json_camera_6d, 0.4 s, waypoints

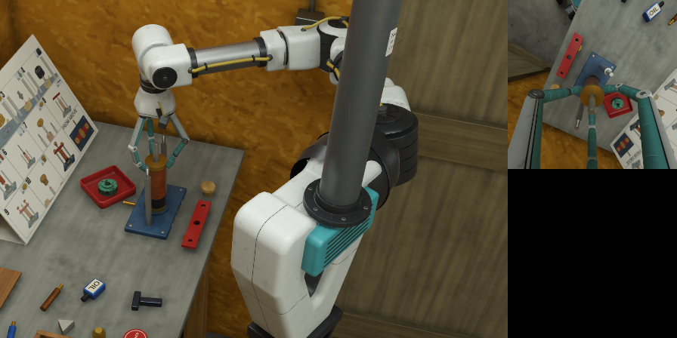R -216 -18 1668, -7 75 66, -97 -19 11, 43, tips 0 -28 199, 25 13 199, -23 13 199. Base. Camera 2078, 8 -75 -66
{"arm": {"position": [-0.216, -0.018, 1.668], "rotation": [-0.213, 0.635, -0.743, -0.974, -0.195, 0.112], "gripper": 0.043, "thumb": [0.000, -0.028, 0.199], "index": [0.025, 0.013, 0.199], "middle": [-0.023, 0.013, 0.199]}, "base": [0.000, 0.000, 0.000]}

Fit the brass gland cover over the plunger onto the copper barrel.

{"arm": {"position": [-0.216, -0.018, 1.667], "rotation": [-0.213, 0.635, -0.743, -0.974, -0.194, 0.113], "gripper": 0.048, "thumb": [0.000, -0.031, 0.199], "index": [0.028, 0.015, 0.199], "middle": [-0.026, 0.015, 0.199]}, "base": [0.000, 0.000, 0.000]}
